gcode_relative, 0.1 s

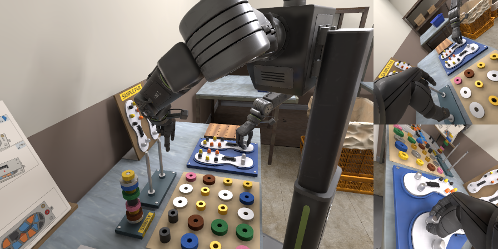R 224 -104 43, 0 0 -100, 43 90 0, 13, tips 13 23 105, 20 49 105, 5 48 105, -8 34 55, -18 33 50. L 263 341 238, 0 0 -100, -54 84 0, 38, tips 13 -5 104, 12 -73 105, 5 -36 63, -9 -33 55, -18 -33 50. Base. Camera -195 779 572, 61 -69 -40, -76 -65 -3

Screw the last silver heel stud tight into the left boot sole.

T1 G91 G1 X-0.4 Y0.7 Z-0.2 A0.0 B0.0 C-3.5 S0.0
T1 M100 (thumb) 0.0 2.5 -0.3
T1 M100 (middle) 0.8 -1.1 -0.7
T1 M100 (ring) 0.0 0.0 -1.4
T2 G91 G1 X0.0 Y0.0 Z0.0 A0.0 B0.0 C0.0 S37.5
